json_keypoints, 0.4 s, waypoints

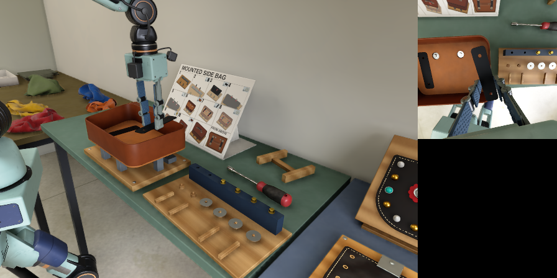R 421 17 197, 3 0 -100, 56 -83 2, 36. Base. Camera 276 -727 477, 36 84 -41, 92 -39 2
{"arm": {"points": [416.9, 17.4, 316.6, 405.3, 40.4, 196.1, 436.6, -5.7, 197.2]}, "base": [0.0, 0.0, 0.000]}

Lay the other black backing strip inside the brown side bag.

{"arm": {"points": [406.7, 57.1, 271.9, 395.8, 83.6, 152.5, 418.9, 37.0, 151.4]}, "base": [0.0, -0.2, 0.000]}
